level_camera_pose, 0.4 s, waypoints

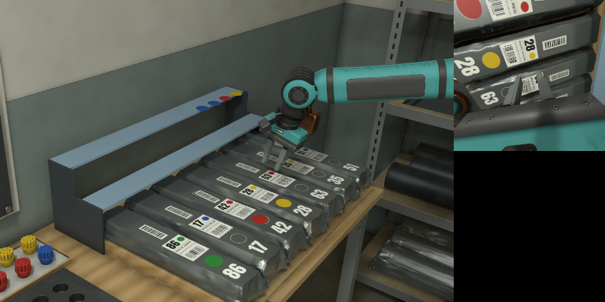R 153 633 1271, -20 97 13, -79 -24 56, 30. Camera 782, 2 43 90, 100 -5 0
R538658568480597513421476556030

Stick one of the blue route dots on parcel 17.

R516645604453582532433443547030
